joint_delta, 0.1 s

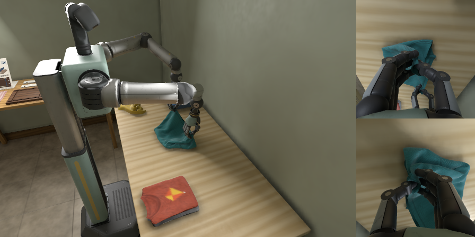R joints 86 14 -112 71 -71 10 -32, 556 -97 68, -13 1 -99, -99 0 13, 1, tips 0 -6 142, 23 7 144, 0 13 146, -23 6 144. L joints 99 23 -114 95 -70 11 -19, 518 112 152, -8 0 -100, 100 0 -8, 0, tips 0 6 143, 23 -3 144, 0 -12 147, -23 -3 144. Torso joints 804. Base. Camera 131 -1022 897, 28 77 -57, 94 -34 0

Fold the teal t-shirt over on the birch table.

R521528508566494486533499t500505498i500499499m500493498r500500500 L498499499498502498499501t500493496i500500500m500510497r500500500 T502 B500500500
